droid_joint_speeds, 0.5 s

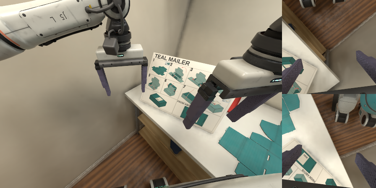R joints 5 142 26 135 148 -72 45, 255 -224 234, 0 0 -100, 0 100 0, 128. L joints 105 11 -83 84 -76 101 -105, 441 4 209, 0 0 -100, 0 100 0, 128. Torso joints 295. Base. Head -9 45. Camera 151 -12 467, 70 -11 -70, -15 -99 0

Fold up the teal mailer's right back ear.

[0.00, -0.01, -0.01, 0.00, 0.00, 0.00, 0.00, 0.00, 0.00, -0.01, 0.00, 0.00, 0.00, 0.00, 0.00, 0.00, 0.000, 0.018, -0.001, -0.354, 0.00, 0.00]
